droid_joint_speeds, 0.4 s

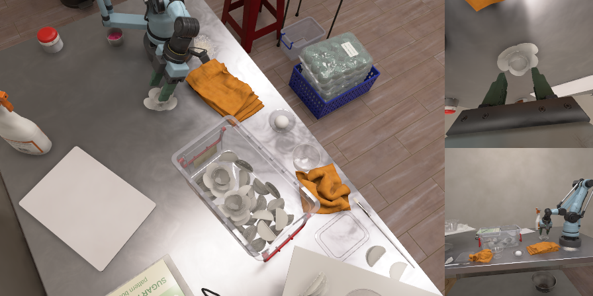R joints -31 -22 138 -28 88 87, 205 7 67, 27 -39 -88, 82 57 0, 50. Camera 789 219 922, -44 -2 -90, -8 100 2

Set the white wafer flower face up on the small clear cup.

[0.05, 0.54, 0.60, 0.00, -0.02, -0.04, 0.47]
